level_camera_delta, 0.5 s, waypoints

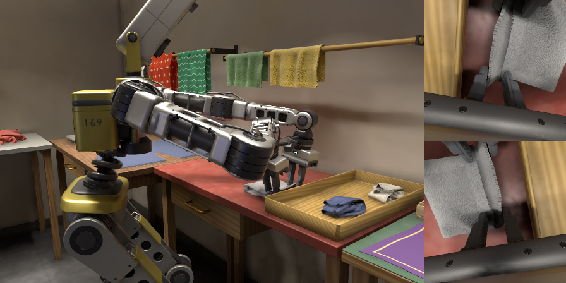R 178 338 1000, 18 95 26, 57 11 -81, 26. L 259 338 1057, -14 99 4, -57 -11 81, 26. Base. Camera 1130, 0 18 98, 100 2 0

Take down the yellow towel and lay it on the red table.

R500458500491490492504 L495458511491489493503 B500500500
